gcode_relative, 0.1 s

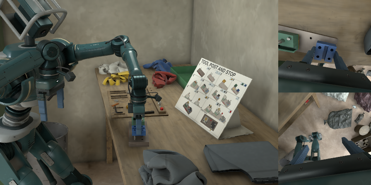R 290 -331 1059, 0 0 -100, 0 -100 0, 110. L 501 14 866, 0 0 -100, 28 -96 0, 58. Base. Camera 857 -1369 1519, -24 92 -32, 97 25 0

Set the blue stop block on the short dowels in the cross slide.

T2 G91 G1 X-0.1 Y0.9 Z-1.8 A0.0 B0.0 C0.0 S47.7
